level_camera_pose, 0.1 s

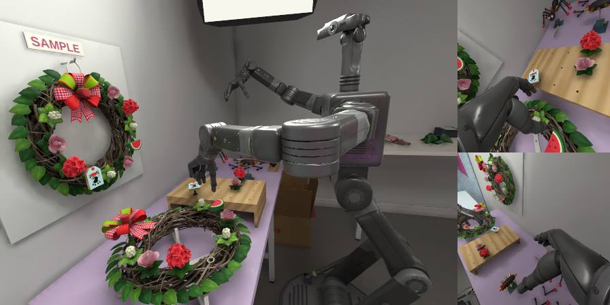R 47 27 1245, 7 88 -48, -99 0 -14, 96, tips 15 -12 123, 21 106 124, 4 106 125, -13 107 122, -28 104 102. L -99 308 698, -1 100 1, 57 1 -82, 68, tips 15 -5 124, 24 -88 125, 6 -88 126, -10 -40 66, -21 -39 60. Base. Camera 404, -2 27 96, 100 7 0
R512507561507588452401500486096t500500500i500500500m500500500r500500500l500500500 L475577425499600501557501418068t500500500i500500500m500500500r500500500l500500500 B500500500

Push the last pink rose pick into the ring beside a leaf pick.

L484577436500600501557501418068l499500499
